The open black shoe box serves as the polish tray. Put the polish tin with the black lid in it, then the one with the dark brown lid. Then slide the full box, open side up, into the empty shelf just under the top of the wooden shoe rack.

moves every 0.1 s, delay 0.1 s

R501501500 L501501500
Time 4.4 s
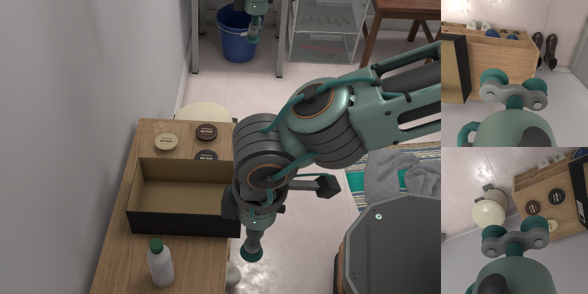C548 R518634464499600500478500402040e599558460 L510636332501600500478500402040e587548333

R499506498500501500500 L502505505503498502500
R496515493500503500500 L505510510507495504500
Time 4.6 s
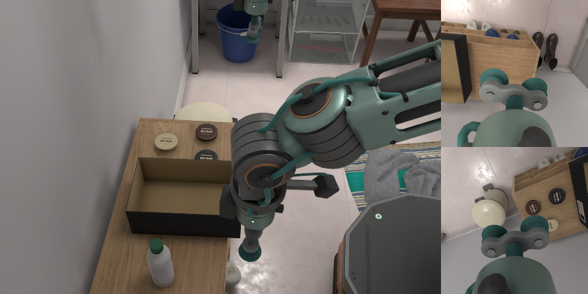C548 R518636464500600500477500403040e599558460 L510637334499600502480502402040e587548333

R490526485500507500500 L506515513511491506500
R484538480500510500500 L506519516513490507500
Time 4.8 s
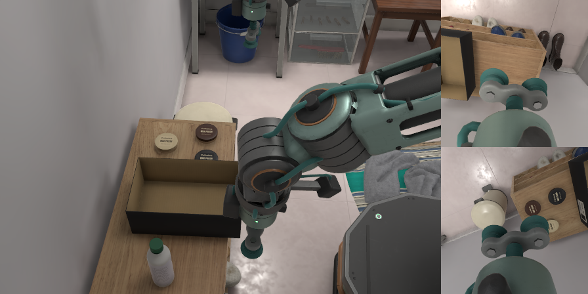C548 R516640461500600500473500404040e596561459 L512640336495600508484507402040e588548328

R480546478500511500500 L505521520514489508500
R479549478500512500500 L505520521514489508500
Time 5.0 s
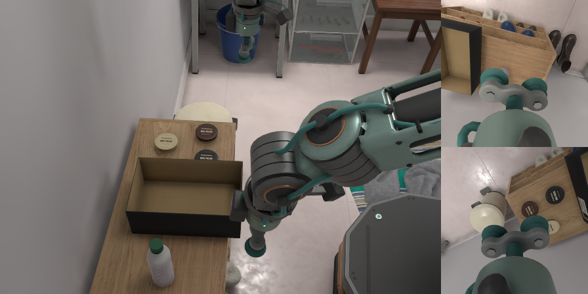C548 R510652455500600500464501407040e590567458 L513645341487597519493519402040e589548322

R479549478500513501500 L506519521514490508500
R479549478500513501500 L506520521514490508500
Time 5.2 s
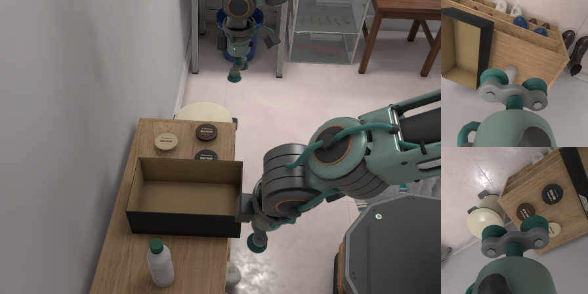C548 R506662451500600500455500411040e584575456 L514649345480594527499528404040e589549317

R479550478500513501500 L505520521514490508500
R480551479500513501500 L505520521514490508500
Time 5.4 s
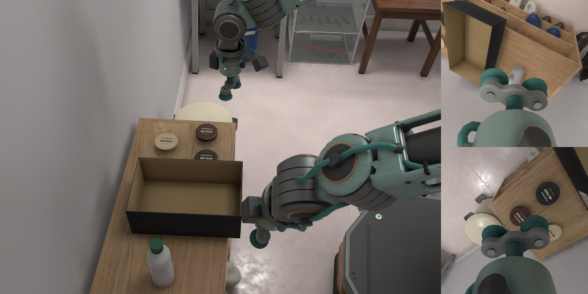C548 R502670447500600500449500414040e578584453 L515652349474591533503535406040e588551313

R483552481500512501500 L505520521514489508500
R485553482500512501500 L505520521515489508500
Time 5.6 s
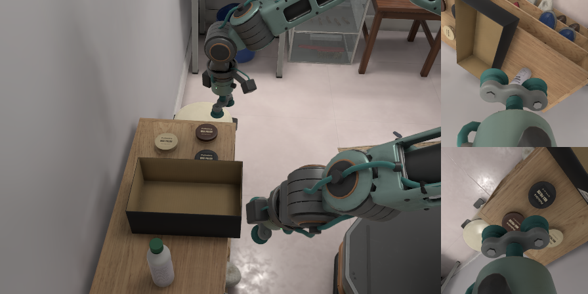C548 R498680443500600500442500419040e573594451 L515656353466586539508544411040e586553309

R488554486500512500500 L505520521515490508500
R491554489500512500500 L506520520514490509500
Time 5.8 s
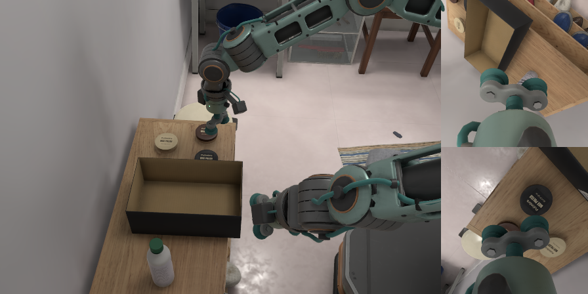C548 R494694439501600500433501426040e569605449 L516661359457577547513556418040e582556306

R495546493500510501500 L506520521514489509500
R499534497500508501500 L506520521514489508500
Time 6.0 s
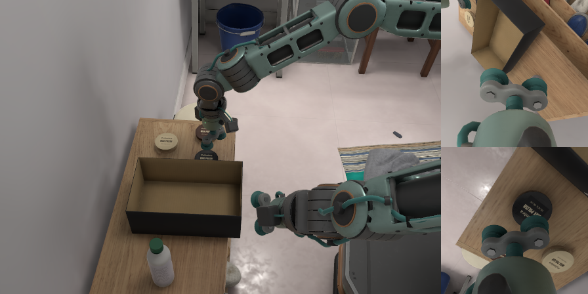C548 R493702438501600500429501429040e568615447 L517664362450572549515563423040e577561304

R501520499500505501500 L506520521514490508500
L506520520514490508500
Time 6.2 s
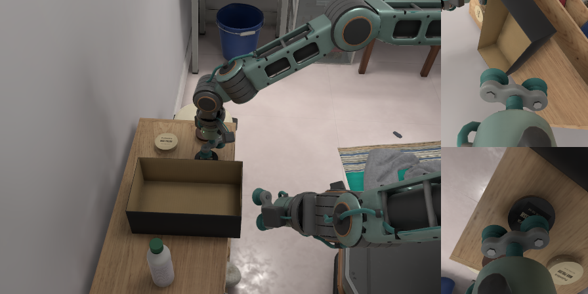C548 R493706438501600500426500433040e567619446 L518669366443564552517571431040e571567303

L505520520515490509500
L505519520515490509500
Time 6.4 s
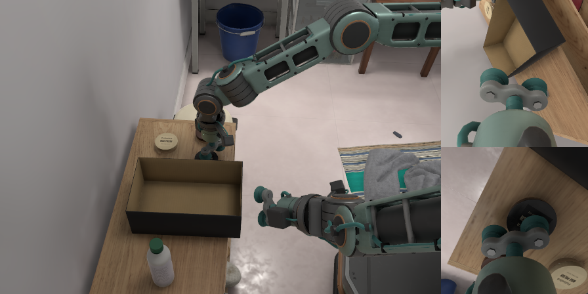C548 R493707438500600500426500433040e567620446 L519672371435555553517578440040e564576301

L506520521515489509500
L506520522515490509500
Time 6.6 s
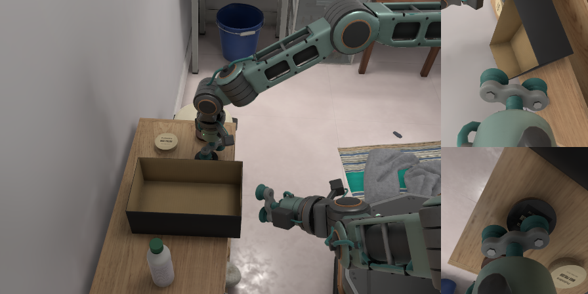C548 R493707438500600500426500433040e567619446 L520676375428545553517585450040e556589299

L506519521514490508500
L506518519514491508500
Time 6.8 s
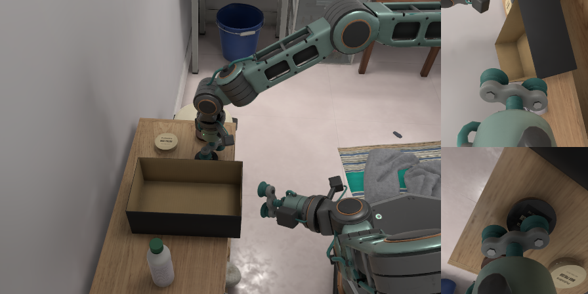C548 R493707438500600500426500433040e567619447 L521680380422537551516590459040e549609298

L507518519514491508500e488614514
R503501501 L505516515512492508500e508613504
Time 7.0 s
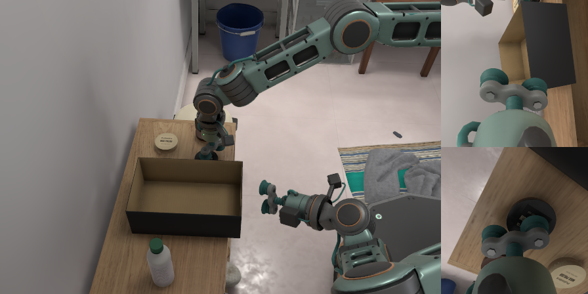C548 R493707438500600500426500433040e567619447 L523684384418529549515594469040e546631301

L504514513511492508500e526608495
L503513513511491509500e539603497
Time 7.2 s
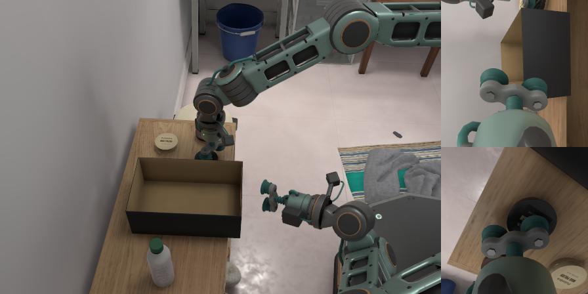C548 R493707438500600500426500433040e567619447 L523687386414523546513596476040e551654300

L503516515512490509500e547596509
L502518516513489509500e548582520
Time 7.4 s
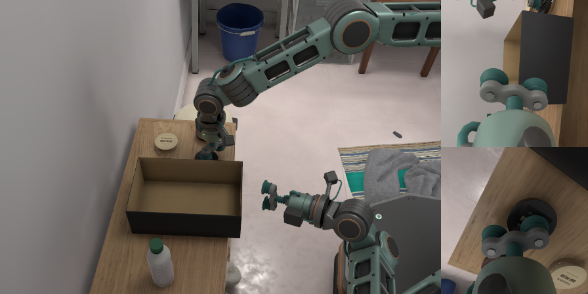C548 R493707438500600500426500433040e567619447 L524691389410515541509598485040e560674301

L501520516513489510500e543565528
L500521516511488509500e540554534
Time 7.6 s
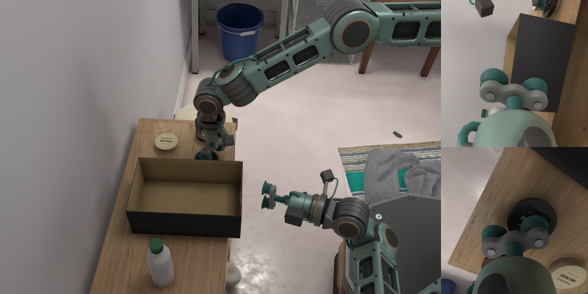C548 R493707438500600500426500433040e567619447 L523696393406504533503600496040e570688307

L497520513507485506500e542548540
L495518509503483503500e544542544
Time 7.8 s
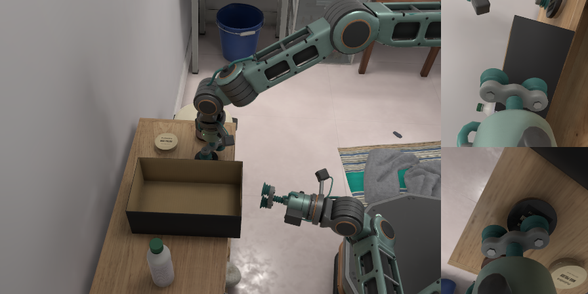C548 R493707438500600500426500433040e567619447 L523699395403501525501600500040e578698314

L493516506500482501500e540533545
L494513504500486501500e529521539
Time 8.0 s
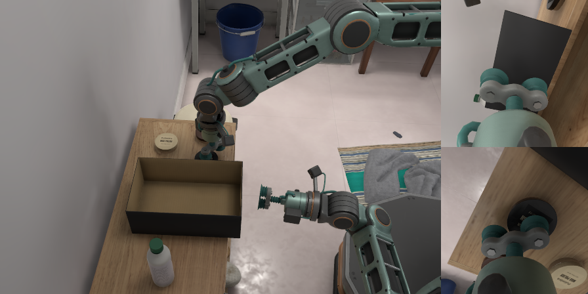C548 R493707438500600500426500433040e567619447 L521703396401501512501600500040e587706323

L497507502500492501500e515509523
hold
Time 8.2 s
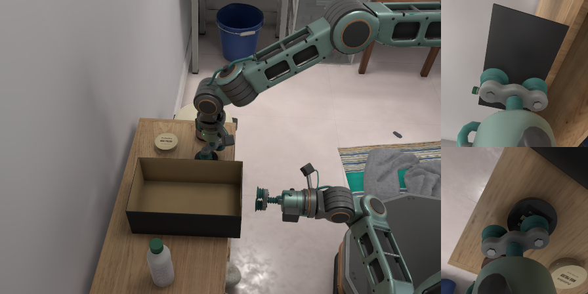C548 R493707438500600500426500433040e567619447 L520705396400500506500600500040e591708328

L500499501
hold
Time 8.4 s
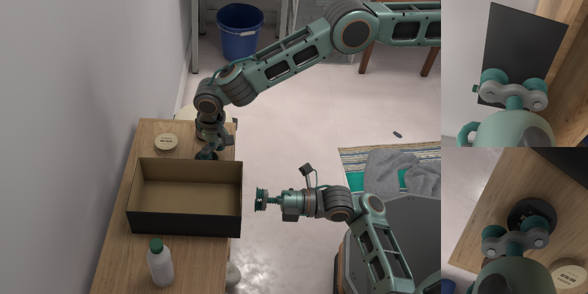C548 R493707438500600500426500433040e567619447 L520705396400500505500600500040e592708329

hold
hold
R503499500
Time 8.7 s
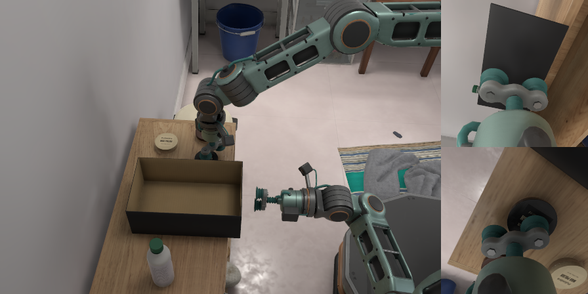C548 R493707438500600500426500433040e567619447 L520705396400500505500600500040e591708329

L502500500
R503500500
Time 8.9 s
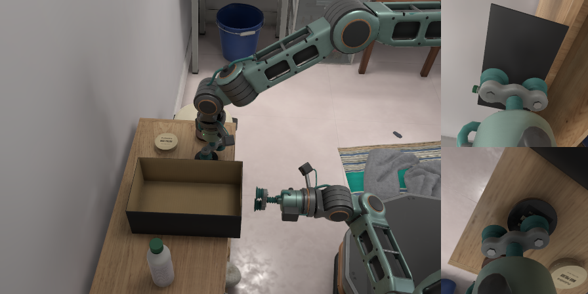C548 R493707438500600500426500433040e567619447 L521705396400500505500600500040e591708329

L501500500
hold
R502500501500500500460 L500500500500500500460
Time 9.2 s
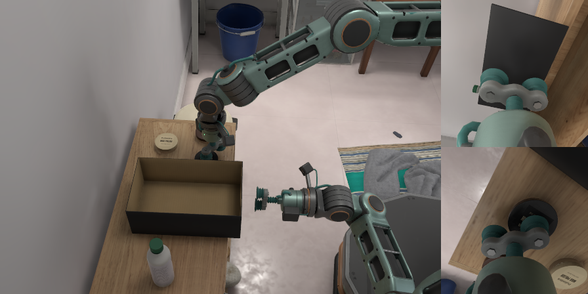C548 R493707438500600500426500433040e567619447 L520705396400500505500600500040e591708329

R501504501 L495500500e501501502
R501509502 L488501499e503502502
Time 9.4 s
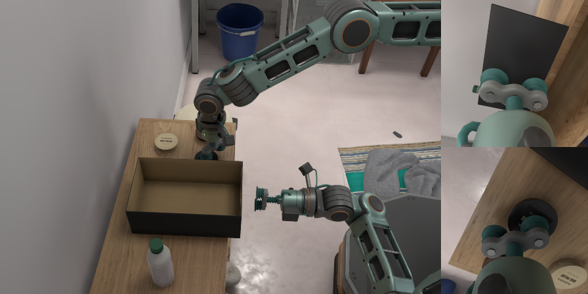C548 R493707438500600500426500433040e567620447 L520705397400500505500600500040e592708329

R501511502 L483502499e504502503
R501509501 L482501499e503502504
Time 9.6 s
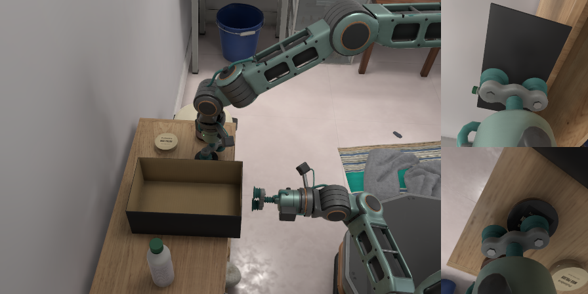C548 R493709438500600500426500433000e567622447 L516705396400500505500600500000e593709329

R503506501 L484500500500500500500e500500504
R504506501 L488501500
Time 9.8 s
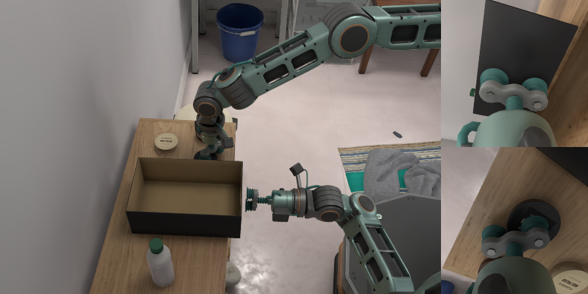C548 R492710438499600499426499433000e567622447 L513705396400500505500600500000e593709330

L493501500
hold
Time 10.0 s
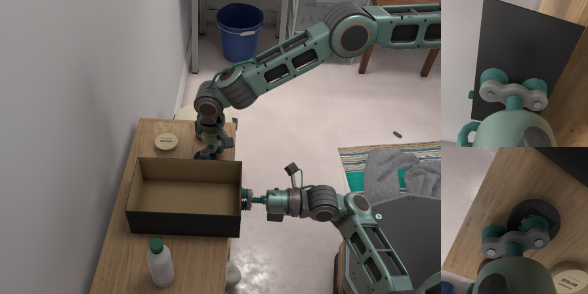C548 R492710438498600499426498433000e567622447 L511705396400500505500600500000e593709330

hold
hold
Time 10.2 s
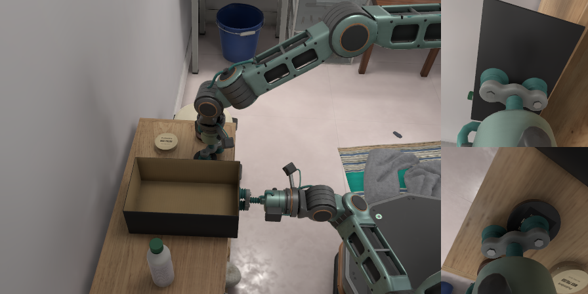C548 R492710438498600499426498433000e567622447 L511705396400500505500600500000e592709330

R504495501 L507501500e508504502
R504482501 L516502500e518508503
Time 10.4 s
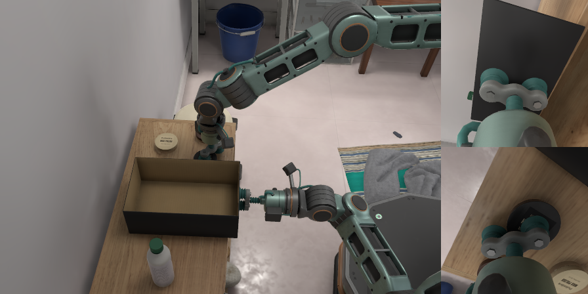C548 R492710438498600499426498432000e567622447 L511705396400500505500600500000e594709330

R503463502 L526502500e525510502
R503450501502500498500 L532502500500501500500e531511502
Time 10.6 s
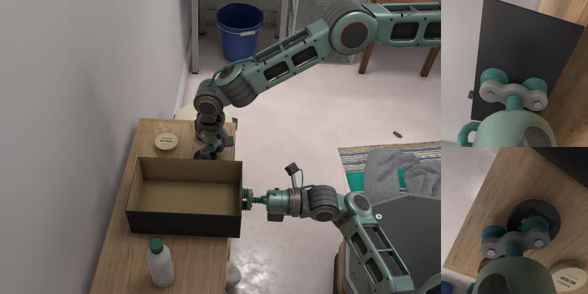C548 R492703438499600499426498432000e567616448 L516705396400500505500600500000e599711330

R505444498 L534502501e530509501
R509446493 L535502501e532508502
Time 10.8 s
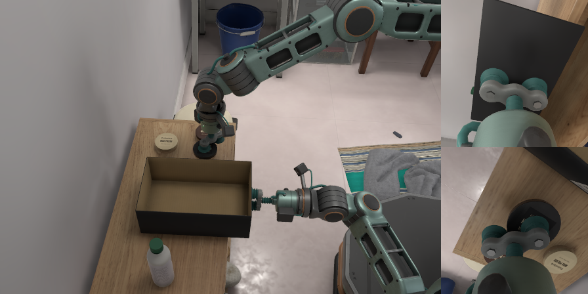C548 R493694438499600499426498432000e569607448 L521705396400500506500600500000e606714330

R518455482 L536502500e534507502
R527468470 L536502500500501500500e532507501
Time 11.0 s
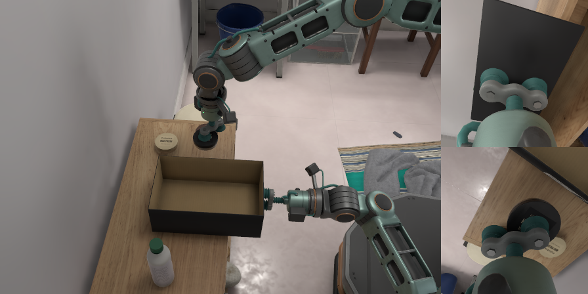C548 R494683436498600499426498432000e572598447 L528705397400500506500600500000e613715331

R534483460 L536501501e535505502
R537494457 L535501501e535504502
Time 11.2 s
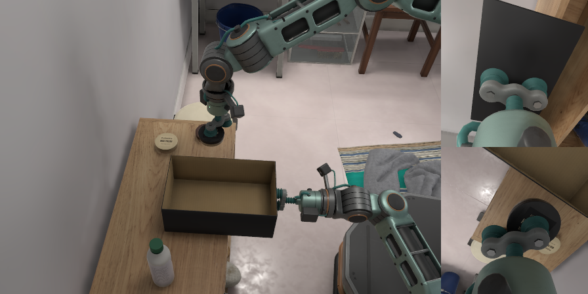C548 R500677429498600499426498432000e575590445 L535705397400500507500600500000e620716331

R538501456 L534501500e529501500
R537507456 L532501500e528501500
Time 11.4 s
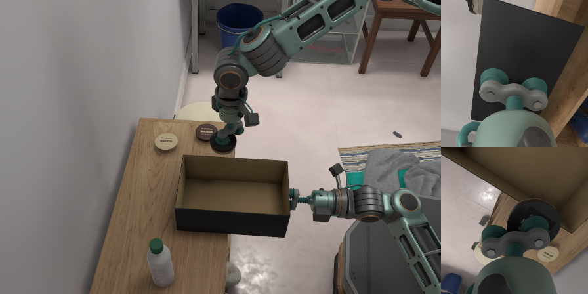C548 R508676420499600499426499432000e578586443 L542705397400500507500600500000e627717331

R532521462 L526501500500501500500e528500501
R525537471 L519501500e521500501
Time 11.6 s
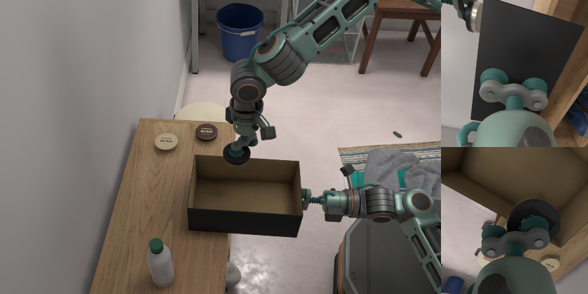C548 R515678410499600499426499432000e578585440 L548705397400500507500600500000e633717330

R515549484 L510501500e509499501
R507554494 Le500500502
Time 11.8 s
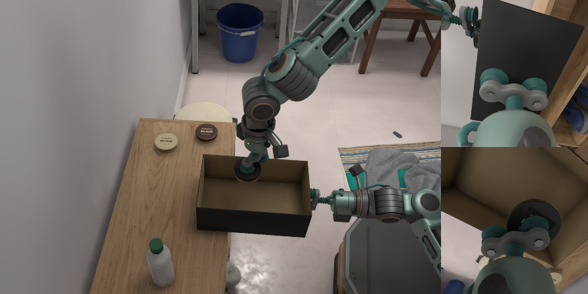C548 R519687405499600499426499432000e576590437 L552705397400500508500600500000e637717330

R502548499e485541497 L501501500
R502538500e488537499
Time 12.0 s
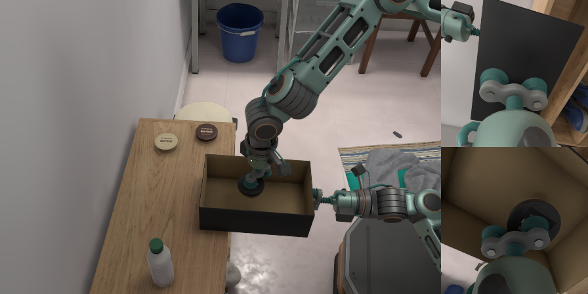C548 R520700404499600499426499432000e573598437 L552705397400500508500600500000e637717330

R502526501
R502518500501500499530
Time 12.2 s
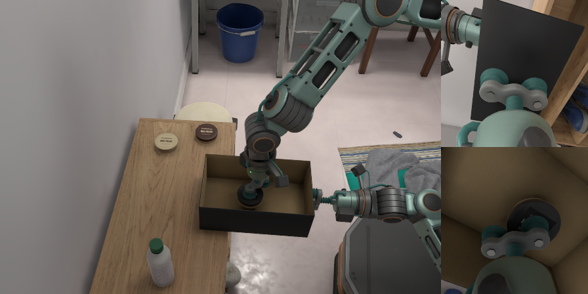C548 R520705405499600499426499432000e572602438 L552705397400500508500600500000e637717330

R501510500
hold
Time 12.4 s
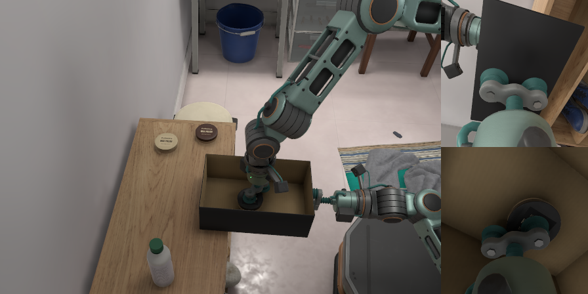C548 R520709404499600499426498433000e571604438 L552705397400500508500600500000e637717330

hold
hold
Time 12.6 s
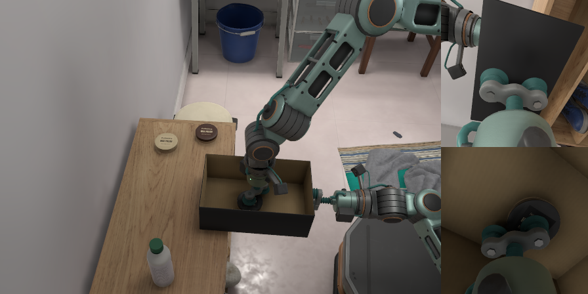C548 R520709404500600499426499432040e571605437 L552705397400500508500600500000e637717330

hold
hold
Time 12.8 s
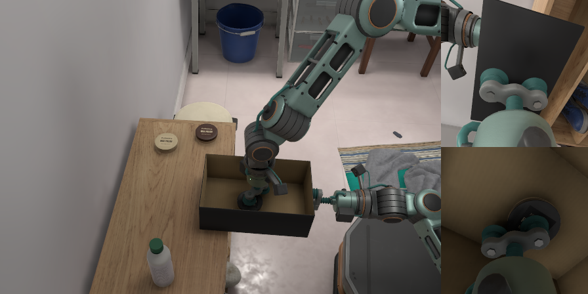C548 R520709404500600500426500432040e571605437 L552705397400500508500600500000e637717330

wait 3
L501501500
hold
hold
R501492500
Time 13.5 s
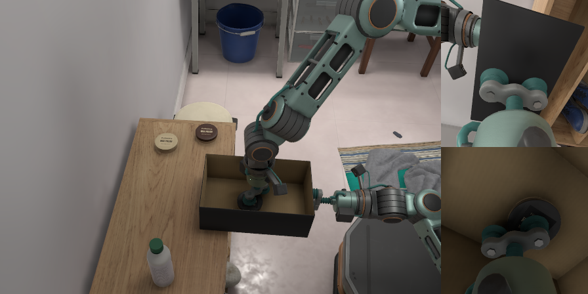C548 R520709405500600500426500432040e571605437 L552706397400500508500600500000e637717330

R501481500
R501467501
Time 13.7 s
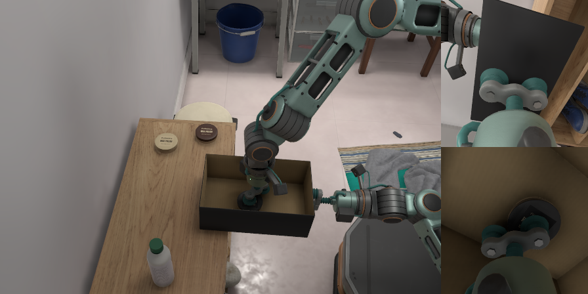C548 R520705405500600500426500432040e572602437 L552706397400500508500600500000e637717330

R500458503
R496455511
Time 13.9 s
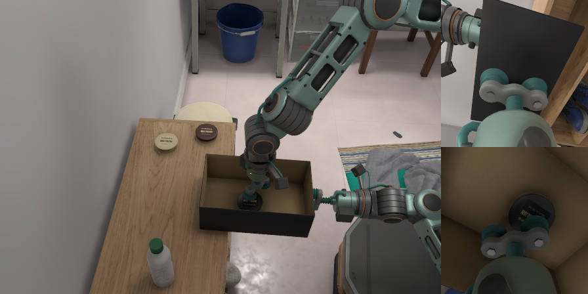C548 R520699405500600500426500432040e574596438 L552706397400500508500600500000e637717330

R491459521
R485473534500500500500
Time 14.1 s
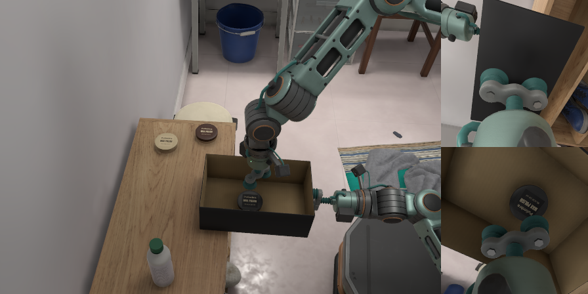C548 R519689408500600500426500433040e576590441 L552706397400500508500600500000e637717330

R481487543
R479497548
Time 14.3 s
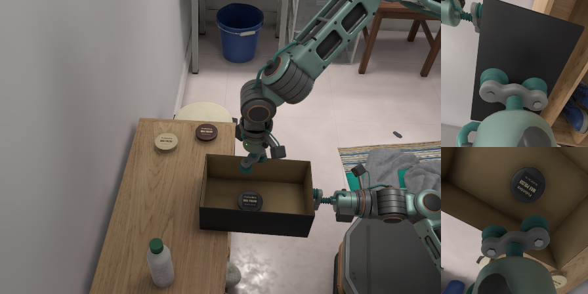C548 R515684415500600500426500432040e576588445 L552705397400500508500600500000e637717330

R478500549
R478501548
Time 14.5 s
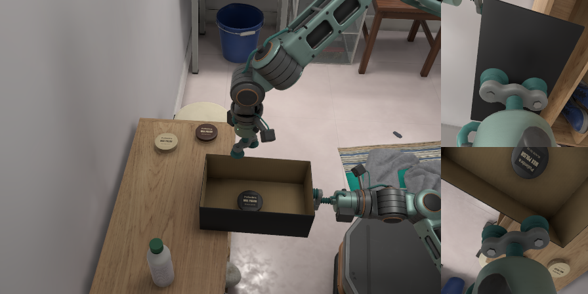C548 R510684425500600500426500433040e575590449 L552706397400500508500600500000e637717330

R479502548
R479505548
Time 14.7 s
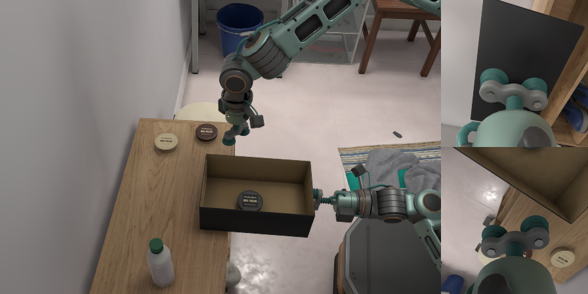C548 R505684435500600500426500433040e574592453 L552706397400500508500600500000e637717330

R480509547
R481517544
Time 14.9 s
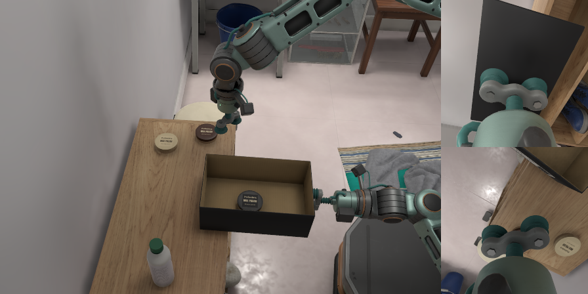C548 R501685445500600500426500433040e572596456 L552706397400500508500600500000e637717330

R483526540
R487534532
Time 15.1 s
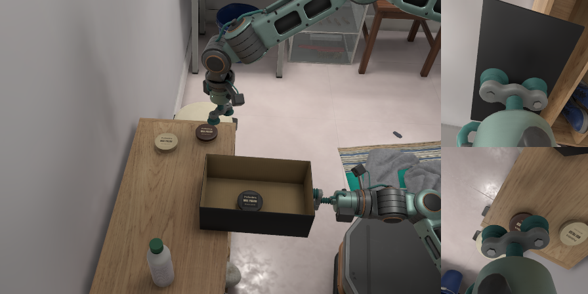C548 R496690456501600500426500433040e570603459 L552706397400500508500600500000e637717330

R491538523
R496533513
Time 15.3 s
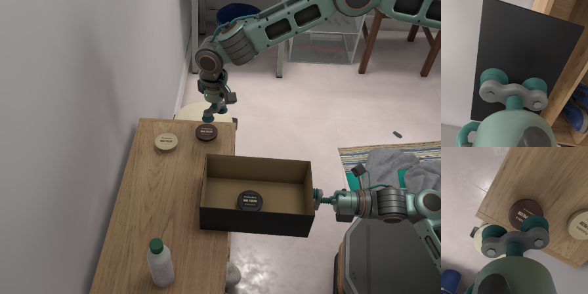C548 R493698461501600500426500433040e568612460 L552706397400500508500600500000e637717330

R499524507
R501512502
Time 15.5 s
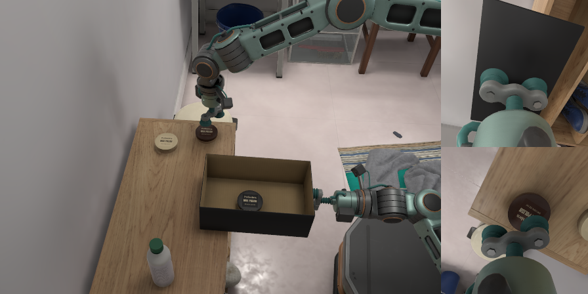C548 R492703463501600500426500432040e567617461 L552706397400500508500600500000e637717330

hold
hold
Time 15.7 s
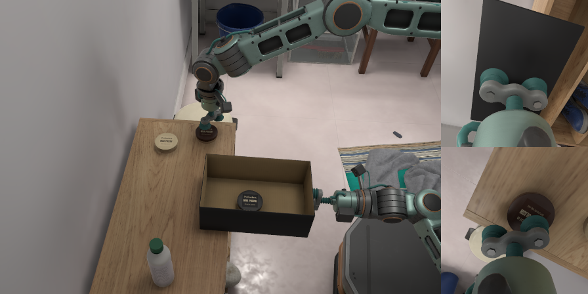C548 R492705463500600500426500432040e567618461 L552706397400500508500600500000e637717330

hold
R503506499500500500460
